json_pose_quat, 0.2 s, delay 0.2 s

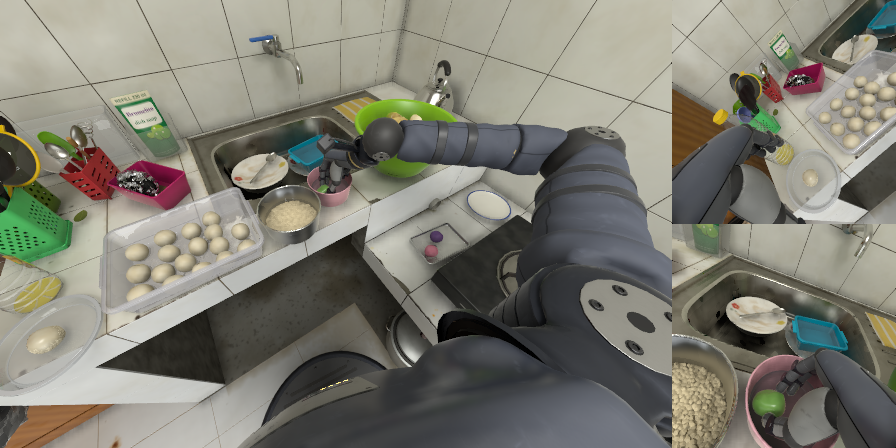R 529 -189 227, 1 30 -95, 100 -3 1, 30, tips 21 25 125, 21 68 126, 4 74 125, -10 38 59, -21 38 54. L 322 352 423, 0 0 -100, -100 0 0, 96, tips 15 12 123, 21 -106 124, 4 -106 125, -13 -107 122, -28 -104 102. Head -24 52. Camera 119 -31 633, 56 -25 -79, -41 -91 0
{"right": {"position": [0.529, -0.189, 0.227], "rotation": [0.104, -0.709, -0.689, -0.111], "gripper": 0.030, "thumb": [0.021, 0.025, 0.125], "index": [0.021, 0.068, 0.126], "middle": [0.004, 0.074, 0.125], "ring": [-0.010, 0.038, 0.059], "little": [-0.021, 0.038, 0.054]}, "left": {"position": [0.322, 0.352, 0.423], "rotation": [0.000, 0.707, -0.707, 0.000], "gripper": 0.096, "thumb": [0.015, 0.012, 0.123], "index": [0.021, -0.106, 0.124], "middle": [0.004, -0.106, 0.125], "ring": [-0.013, -0.107, 0.122], "little": [-0.028, -0.104, 0.102]}, "head": [-0.420, 0.907]}

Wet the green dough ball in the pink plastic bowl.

{"right": {"position": [0.529, -0.189, 0.228], "rotation": [0.111, -0.708, -0.688, -0.118], "thumb": [0.021, 0.026, 0.125], "index": [0.021, 0.067, 0.125], "middle": [0.004, 0.074, 0.126], "ring": [-0.010, 0.038, 0.058]}, "head": [-0.418, 0.907]}
